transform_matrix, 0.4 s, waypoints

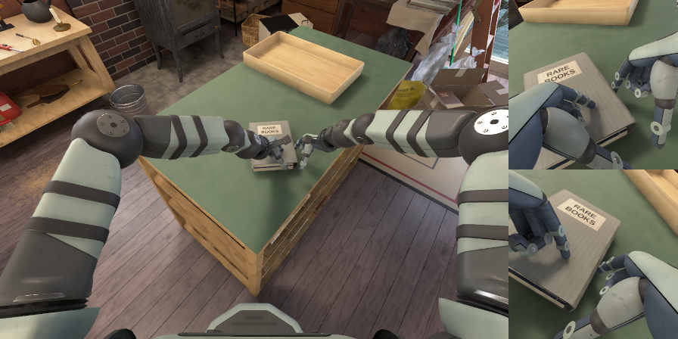R 601 -142 869, -19 40 -90, 98 6 -18, 61, tips 13 -11 103, 13 89 103, 5 37 63, -8 34 56. L 586 -89 887, -9 -60 -80, -98 -8 17, 56, tips 13 10 103, 14 -80 106, 5 -37 63, -9 -33 55. Base. Head 0 54. Camera 127 -2 1459, 58 0 -81, 0 -100 0
right matrix: 0.017 0.981 -0.193 0.601 0.915 0.063 0.398 -0.142 0.403 -0.183 -0.897 0.869; gripper: 0.061; thumb: 0.013 -0.011 0.103; index: 0.013 0.089 0.103; middle: 0.005 0.037 0.063; ring: -0.008 0.034 0.056
left matrix: 0.165 -0.982 -0.091 0.586 -0.798 -0.078 -0.598 -0.089 0.580 0.171 -0.796 0.887; gripper: 0.056; thumb: 0.013 0.010 0.103; index: 0.014 -0.080 0.106; middle: 0.005 -0.037 0.063; ring: -0.009 -0.033 0.055
base: 0.000 0.000 0.000
head: 0.002 0.944

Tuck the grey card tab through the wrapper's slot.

right matrix: 0.007 0.983 -0.182 0.597 0.918 0.066 0.392 -0.162 0.397 -0.170 -0.902 0.884; thumb: 0.013 -0.010 0.103; index: 0.015 0.090 0.104
left matrix: 0.163 -0.982 -0.091 0.580 -0.815 -0.082 -0.574 -0.075 0.556 0.168 -0.814 0.904; gripper: 0.057; thumb: 0.013 0.010 0.104; index: 0.011 -0.082 0.105; ring: -0.009 -0.033 0.056
